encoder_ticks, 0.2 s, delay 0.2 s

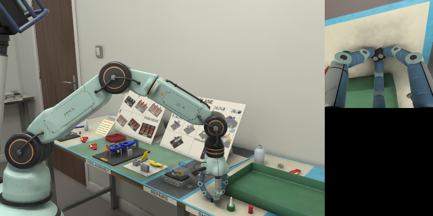R joints 51 39 75 10 58 -103, 364 -464 20, 0 -1 -100, 67 74 0, 20, tips 0 -18 147, 16 9 147, -15 9 148. Torso joints 149. Base. Camera -391 -948 518, 71 67 -21, 69 -73 -2
2626,2497,2905,2167,2708,870,20,0,-18,147,16,9,147,-15,9,148,149,0,0,2048

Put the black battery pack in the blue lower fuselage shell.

2626,2497,2905,2167,2708,870,2,0,-10,145,9,5,144,-6,3,143,149,0,0,2048
